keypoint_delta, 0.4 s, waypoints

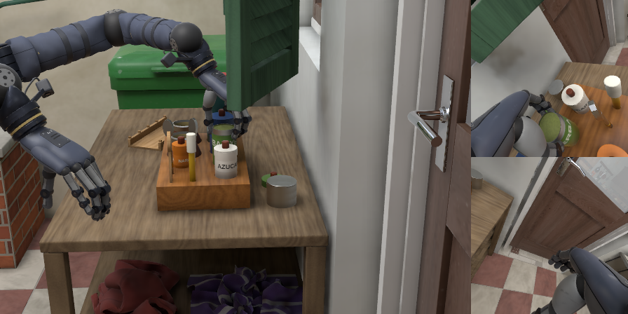R -268 441 975, 0 100 0, 96 0 -28, 87, tips 16 -4 125, 21 97 125, 4 98 125, -12 98 121, -28 98 106. L -31 457 1401, -1 100 1, -88 -2 48, 48, tips 16 -14 124, 24 -77 125, 7 -77 125, -10 -43 56, -22 -41 51. Base. Camera 1321, -1 35 94, 100 1 0

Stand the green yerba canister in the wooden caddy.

R500500500495500501504500499t500500500m500501500r500500500l500501500 L500504500513500493489499506t500499500i500501500m500501500r500500500l501501501 B500500500
